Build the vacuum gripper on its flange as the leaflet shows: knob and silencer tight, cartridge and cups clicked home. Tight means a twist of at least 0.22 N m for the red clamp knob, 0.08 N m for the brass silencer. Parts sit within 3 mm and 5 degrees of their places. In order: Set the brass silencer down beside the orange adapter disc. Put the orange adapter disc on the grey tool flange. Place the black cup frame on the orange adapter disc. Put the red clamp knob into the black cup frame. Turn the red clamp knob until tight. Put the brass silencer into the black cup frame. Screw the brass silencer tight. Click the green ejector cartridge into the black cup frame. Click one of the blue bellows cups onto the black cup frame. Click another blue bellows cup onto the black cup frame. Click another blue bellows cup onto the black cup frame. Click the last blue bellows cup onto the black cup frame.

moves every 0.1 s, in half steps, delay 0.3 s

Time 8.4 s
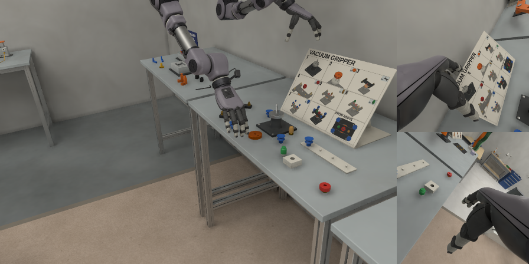C527 R523627500500600500538500407096t515488623i526605624m505606625r484606622l460602603e470523564 L602576583501600495403502524096t515512623i526395624m505394625r484394622l460398603e535552656

hold
B501496496
B502485485
B505470470
B506456457
B507446447
B508439439
B508438437
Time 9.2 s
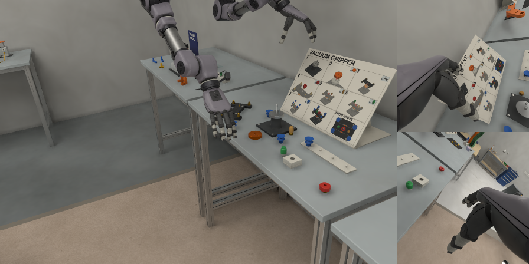C527 R508627494500600500533500405096t515488623i526605624m505606625r484606622l460602603e462523562 L592576573501600495404502529096t515512623i526395624m505394625r484394622l460398603e530552652

B508441440
B507445446
B506455456
B504469469
B502484483
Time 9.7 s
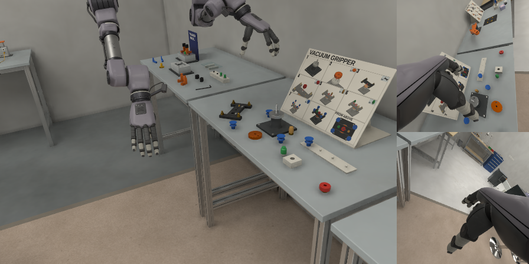C527 R441627478500600500510500401096t515488623i526605624m505606625r484606622l460602603e409523555 L540576536500600495413502550096t515512623i526395624m505394625r484394622l460398603e497552625

hold
hold
hold
hold
hold
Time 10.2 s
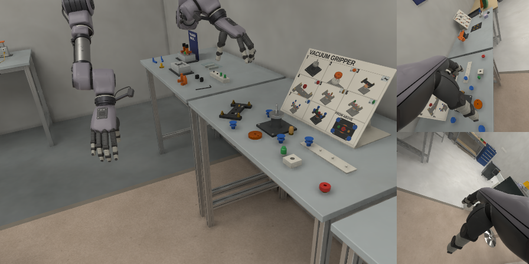C527 R425627477500600500504500400096t515488623i526605624m505606625r484606622l460602603e396523556 L527576529500600495417502555096t515512623i526395624m505394625r484394622l460398603e488552621

hold
R500502500e500502500 L500502500
R500512500e500512500 L500512500e500512500
R500526500e500526500 L500526500e500526500
R500544500e499552512 L500542500e501538502
R500556500e500562513 L500554500e501546502
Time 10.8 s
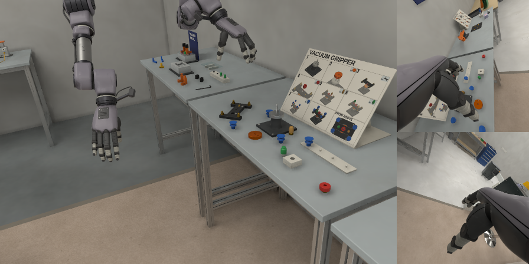C527 R424628477500600500504500400096t515488623i526605624m505606625r484606622l460602603e396524556 L527577529499600495417502555096t515512623i526395624m505394625r484394622l460398603e488552621

R500560500e500558509 L501558502e502548504
R500554496e499548503 L500552500e501546502
R502550495e500546500 L500546500e500546500
R502550495e500546500 L500546500e500546500
R502546495e500546500 L500542500e499546498
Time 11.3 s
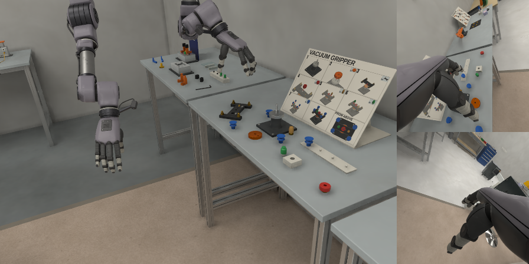C527 R424640478500600499504499400096t515488623i526605624m505606625r484606622l460602603e396538558 L527590529499600495417502555096t515512623i526395624m505394625r484394622l460398603e488564622

R502534495e501524484 L500530500e498540496
Re502506486
hold
hold
hold
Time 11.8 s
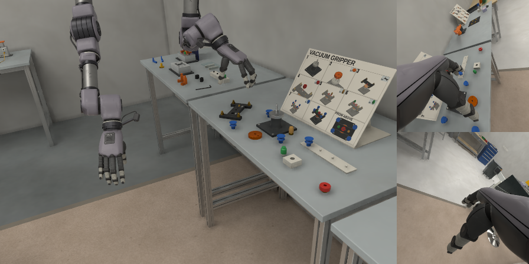C527 R424649477500600500504500400096t515488623i526605624m505606625r484606622l460602603e396546555 L527599529499600495417502555096t515512623i526395624m505394625r484394622l460398603e488575621

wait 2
Lr500502500
Lr502525500l502510504
Lr505555484l508539504
Lr504559458l512561482
Lr502537446l510550455
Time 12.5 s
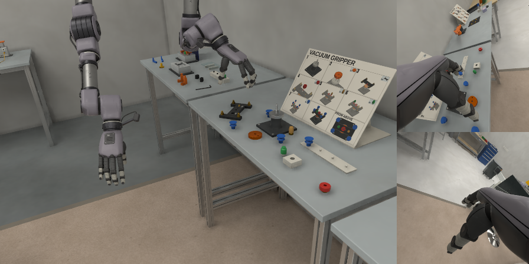C527 R424649477500600500504500400096t515488623i526605624m505606625r484606622l460602603e396546556 L527599529499600495417502555096t515512623i526395624m505394625r484396622l460398603e488574621

Lr500510465l504523458
Lr500501485l500502477
Lr500500496l500501494
L500498500t500498501i500502501m500502500r500501497l500500495
L500492500t500495501i499505501m500506500
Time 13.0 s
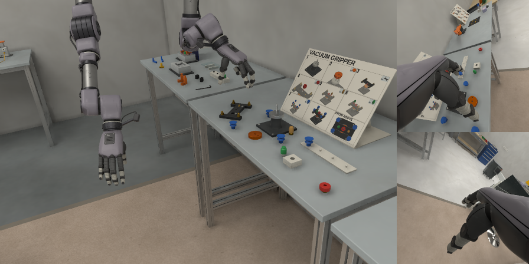C527 R424649477500600500504500400096t515488623i526605624m505606625r484606622l460602603e396546556 L527599529499600495417502555096t515512623i526395624m505394625r489459569l473463565e488574621

L500486500t500492501i499508501m500509500
L503482501t500490501i499509500m500510500
L507482501495500498500t500490500i499510500m500510500
L520488504487498495500t500489500i499510500m500511500
L536498510480498490500t500489500i499510500m500511500
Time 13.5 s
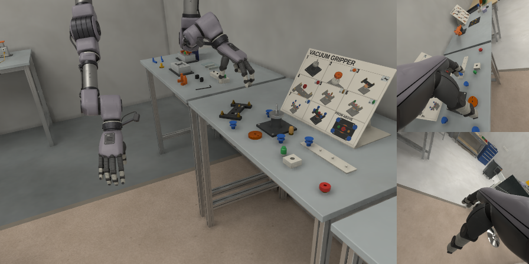C527 R424649477500600500504500400096t515488623i526605624m505606625r484606622l460602603e396546556 L527597529499600495417502555092t515507624i525400626m505400625r489460566l473463559e488574621

L555508514471496485500t500489500i499510500m500511500
L569518516465496481500t500489500i499511500m500511500
L577532519467494478500t500496500i500502500m500502500
L584544518475494479500t501481497i499509499m500509498r500500498l500500498
L586558515483494483500t500501500i500502500m500502500r500499500l500500501
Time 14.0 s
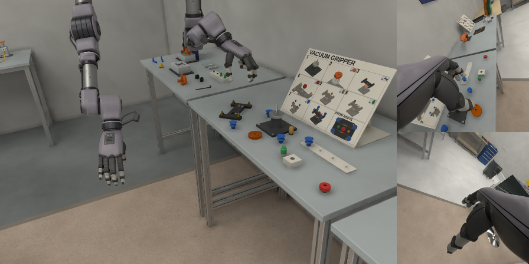C527 R424649477500600500504500400096t515488623i526605624m505606625r484606622l460602603e396546556 L536596530508597478416518551056t515489624i524418626m505418625r489460566l473463559e498574633

L590570513491494486500t499500500i500503500m500503500r500500501l500500501
L588578514498494490500t499505501
R498500501 L587582512501492493500
Re500498500 L586584513501492493500
L579586509504494494500
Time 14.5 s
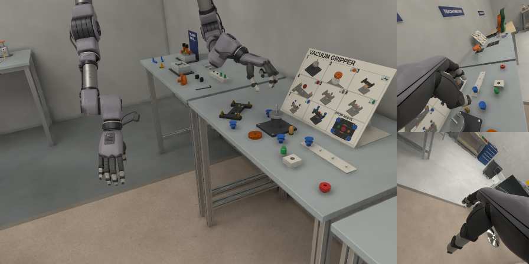C527 R425649477500600500504500400096t515488623i526605624m505606625r484606622l460602603e396546556 L556607533522591464418538543042t515481624i523425625m505425625r489460566l473463560e516571642

L567588511510496502500
L554584506516496510500
L533574500525498521500
L519564498531498529500
L511552495535500532500
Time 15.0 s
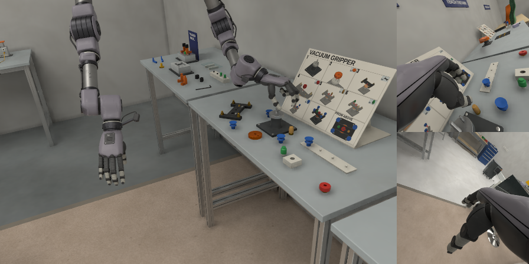C527 R424649477500600500504500400096t515488623i526605624m505606625r484606622l460602603e396546556 L579632536527591470417538541042t515482624i523425625m505425625r489460566l473463560e528569633

L506540495531500529500
L502526495524500522500
L499516498515500513500
L500508500507500506500
hold
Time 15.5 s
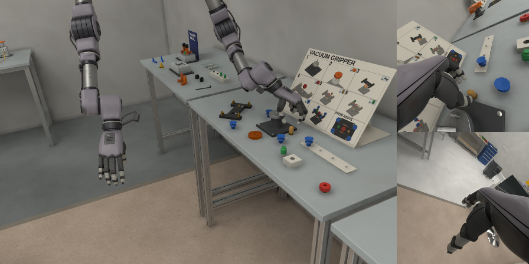C527 R424649477500600500504500400096t515488623i526605624m505606625r484606622l460602603e396546556 L582646536504600495411506546042t515482624i523425625m505425625r489460566l473463560e529569619

L500500500
hold
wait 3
L498506501t500497500i500502500m500501500
L498512501503500501500t500494500i499506500m500505500
L498520501t500491500i499509500m500508500
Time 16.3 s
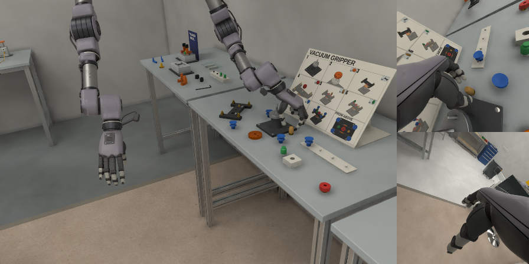C527 R424649477500600500504500400096t515488623i526605624m505606625r484606622l460602603e396546556 L582648536500600500411500546042t515482624i523425625m505425625r489460566l473463560e529568617

L500522500t500489500i499511500m500510500
L501520502t500489500i499511500m500511500
L500512500t500494500i499506500m500507500
L499506498t500497500i500505500m500505500
Lt501498499i500503499m500500499
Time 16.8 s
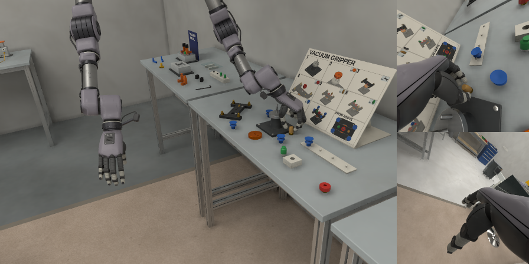C527 R424649477500600500504500400096t515488623i526605624m505606625r484606622l460602603e396546556 L582652536500600501411499546018t515469625i522437626m505436625r489460566l473463560e528569614

Lt501493498i500505499m500502499r500500498l500500498
Lt501490497i500505498r500500497
Lm500503499r500500497l500500497
L500498500i500506498m500504499r500500497
L500492500r500500497l500500498
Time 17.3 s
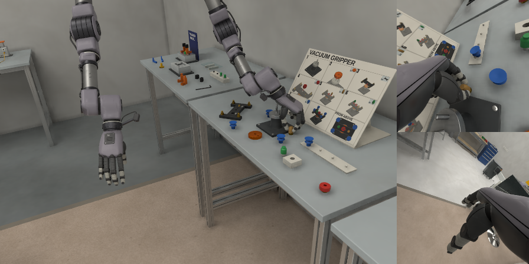C527 R424649477500600500504500400096t515488623i526605624m505606625r484606622l460602603e396546556 L582653536500600501411499546013t515467624i522440626m505439625r489460565l473462558e528569613

L497480499r500500497l500500498
L490464493r500500497l500500498
L477452484
L453454471r500499497l500499498
L430466455t501490497m500504498l500499498
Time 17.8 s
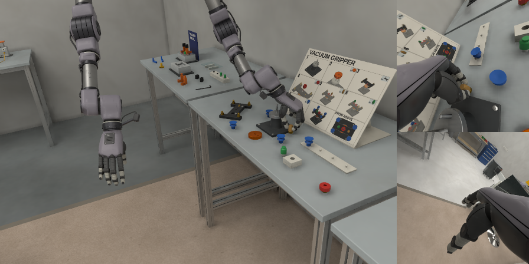C527 R424649477500600500504500400096t515488623i526605624m505606625r484606622l460602603e396546556 L581649536500600501411500546012t515467624i522440626m505440625r489460560l473462555e528569616

L408484441t502488497i499506498m500505498l500499498
L398498433498500501500t501490497m500504498r500499499l500499498
L400514437t501493498
L413526446m500504498r500499499l500499499
L440536462r500499499l500499499
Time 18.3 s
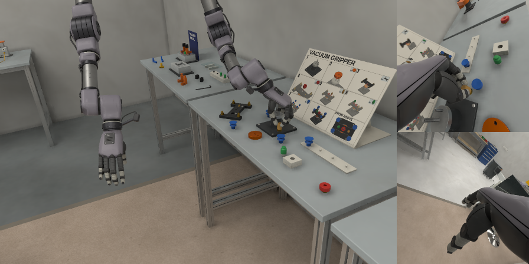C527 R424649477500600500504500400096t515488623i526605624m505606625r484606622l460602603e396546556 L563642524500600500411500546008t515464624i521442625m505440625r488459557l473461552e517571611

L459542475i500504499r500499499
L481534487
L491522495t501491497m500505498
L500512500t501493498m500504499
L499514503
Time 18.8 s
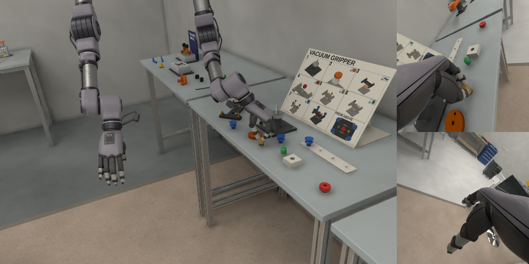C527 R424649477500600500504500400096t515488623i526605624m505606625r484606622l460602603e396546556 L547651515500600500411500546009t515465624i521442625m505440625r488457556l472460551e506570599

L500516504t501491498m500504499
L500514504t500489497m500505498
L501512506t500488496m500506497
Lm500506498
hold
